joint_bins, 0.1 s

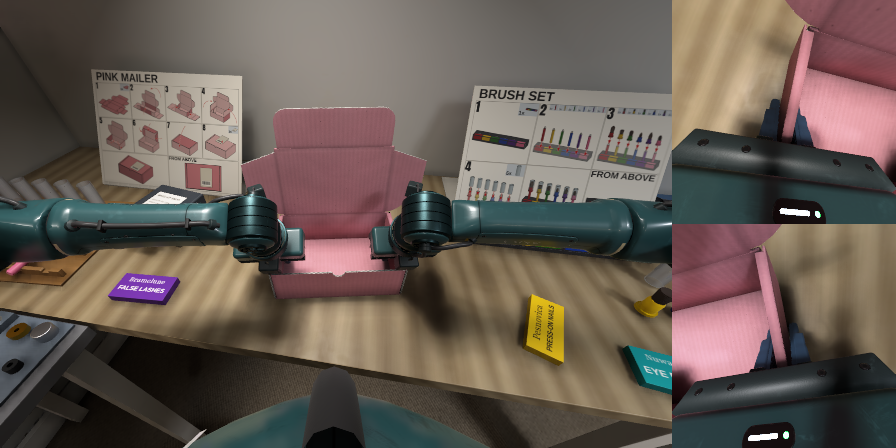R joints 82 39 -96 116 -129 78 -99, 480 -116 802, 49 2 -87, 5 -100 0, 16. L joints 82 36 -96 116 51 -81 88, 474 109 802, 48 1 -87, 4 -100 1, 15. Torso joints 284. Base. Head 0 42. Camera 111 0 1219, 74 0 -67, -1 -100 0

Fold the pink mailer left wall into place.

136 129 135 130 146 136 124 70 135 130 136 131 146 120 123 70 128 128 128 128 128 128
